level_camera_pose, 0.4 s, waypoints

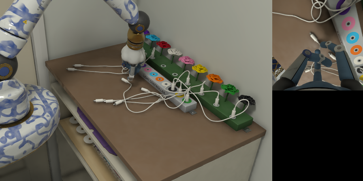R -1 685 1155, -10 96 25, 89 20 -41, 26, tips 0 28 103, 14 9 146, -15 8 147. Base. Camera 1585, 2 55 83, 100 -4 0
R500671539490596525589520459026t500500500i500500500m500500500 B500500500

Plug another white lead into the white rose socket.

R501672538454575548557566452025t500500499
